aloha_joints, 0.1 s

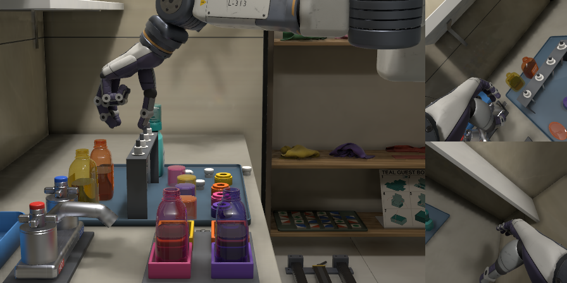R joints 83 50 -49 105 -115 100 -137, 569 -258 394, 0 0 -100, 100 0 0, 96, tips 15 -12 123, 21 106 124, 4 106 125, -13 107 122, -28 104 102. L joints 63 75 -64 101 71 -55 18, 574 401 194, 3 1 -100, -98 18 -3, 37, tips 15 -21 124, 24 -72 126, 6 -73 126, -10 -40 66, -21 -39 60. Torso joints 717. Base. Camera 244 1483 377, 16 -97 -19, -99 -17 0
[1.105, 1.305, -1.109, 1.769, 1.244, -0.958, 0.317, 0.38, 0.015, -0.021, 0.124, 0.024, -0.072, 0.126, 0.006, -0.073, 0.126, -0.010, -0.040, 0.066, -0.021, -0.039, 0.060, 1.449, 0.874, -0.862, 1.838, -2.005, 1.751, -2.389, 1.00, 0.015, -0.012, 0.123, 0.021, 0.106, 0.124, 0.004, 0.106, 0.125, -0.013, 0.107, 0.122, -0.028, 0.104, 0.102, 0.717, 0.000, 0.000, 0.000]

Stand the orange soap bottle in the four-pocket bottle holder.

[1.132, 1.114, -1.114, 1.708, 1.128, -1.022, 0.412, 0.39, 0.015, -0.020, 0.124, 0.024, -0.072, 0.126, 0.006, -0.073, 0.126, -0.010, -0.040, 0.066, -0.021, -0.039, 0.059, 1.449, 0.875, -0.861, 1.839, -2.004, 1.751, -2.389, 1.00, 0.015, -0.012, 0.123, 0.021, 0.106, 0.124, 0.004, 0.106, 0.125, -0.013, 0.107, 0.122, -0.028, 0.104, 0.102, 0.717, 0.000, 0.000, 0.000]
